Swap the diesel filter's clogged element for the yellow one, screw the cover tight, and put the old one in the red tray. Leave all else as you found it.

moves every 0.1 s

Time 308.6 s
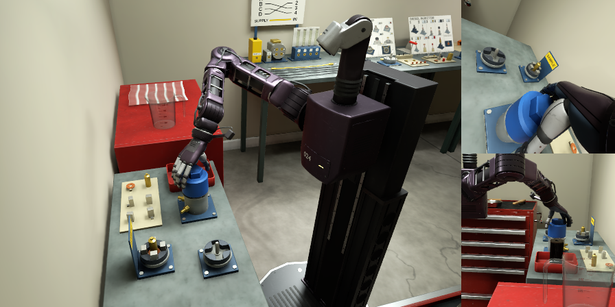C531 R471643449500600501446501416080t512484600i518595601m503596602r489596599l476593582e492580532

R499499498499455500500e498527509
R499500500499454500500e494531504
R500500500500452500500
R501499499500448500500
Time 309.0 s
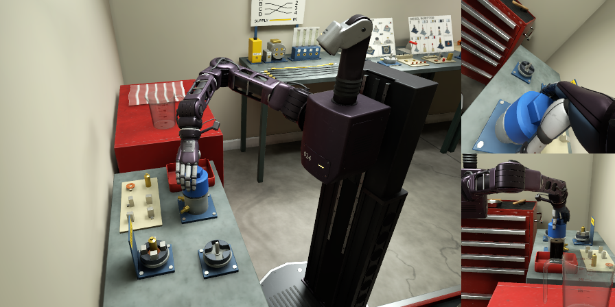C531 R470643449500600501505501400080t512484600i518595601m503596602r489596599l476593582e490589533

R502499498500443500500
R502500498499440500500e479505464
R501500499499439500500e479500457
R501500499499444500500e484485455
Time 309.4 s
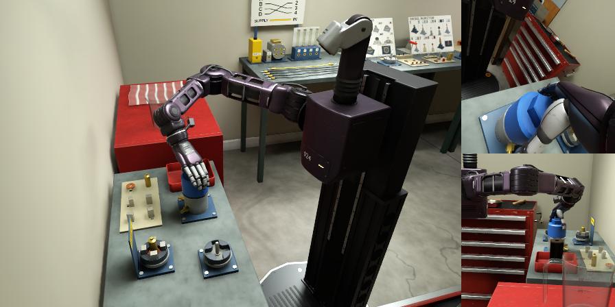C531 R470643449500600500575500434080t512484600i518595601m503596602r489596599l476593582e482591519

R502500498500453500500e491462450
R502499499500465501500e499451453
R501498500501476501500e504457461
R500499501500486501500e504474475
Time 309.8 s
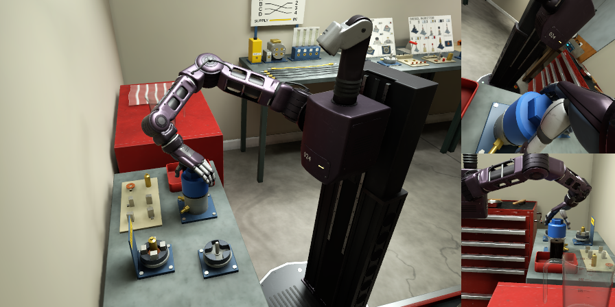C531 R471643448501600500598499479080t512484600i518595601m503596602r489596599l476593582e480576502

R500499501
hold
hold
hold
